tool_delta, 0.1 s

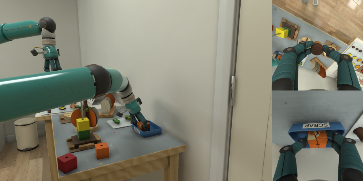R 26 328 871, 40 89 19, -43 0 90, 39, tips 0 -29 145, 12 28 146, -12 28 147. L -393 96 899, 0 100 0, -76 0 65, 22, tips 0 20 145, 12 -19 146, -12 -20 146. Base. Camera 361, 0 18 98, 100 2 0

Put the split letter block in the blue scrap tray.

R500500501500500500486t500506499i500495499m500495499 L500500500500500500485t500487495i500510497m500514494 B500500500
